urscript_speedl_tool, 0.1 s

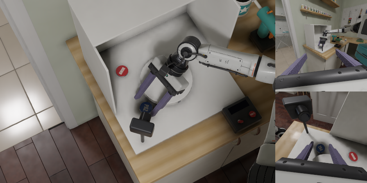R -4 1404 543, -50 77 -39, -61 0 80, 68. L -170 1230 45, 32 18 93, 94 -15 -30, 128. Camera 2315, -2 92 39, 100 2 0

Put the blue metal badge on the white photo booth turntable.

speedl(in_tool([-0.038, 0.005, 0.052, 0.00, 0.00, 0.00]), a=5) # right
rq_move(120) # right
speedl(in_tool([0.000, 0.000, 0.000, 0.00, 0.00, 0.00]), a=5) # left
rq_move(0) # left
